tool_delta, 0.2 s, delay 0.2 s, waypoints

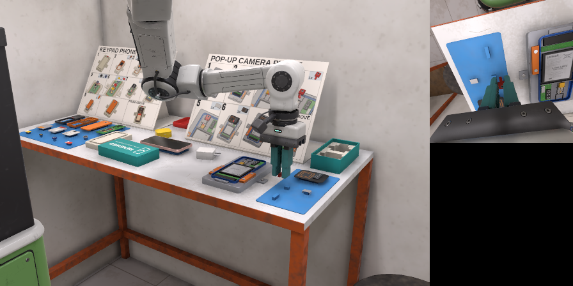R 155 388 935, 0 100 0, -82 0 57, 15. Base. Camera 432, 0 32 95, 100 1 0

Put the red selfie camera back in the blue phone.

R463575489499500500485 B500500500
